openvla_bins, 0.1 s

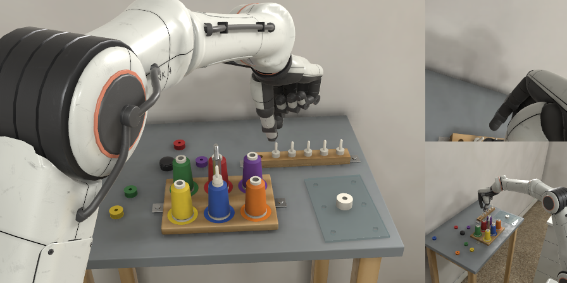R 120 -31 997, 8 79 61, 40 -59 70, 4, tips 22 47 177, 22 85 178, 9 62 105, -14 57 94, -31 55 85. Camera 627, -5 -83 -55

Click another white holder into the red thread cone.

129 131 130 128 128 128 9 128 128 128 128 128 128 128 128 128 128 128 128 128 128 128
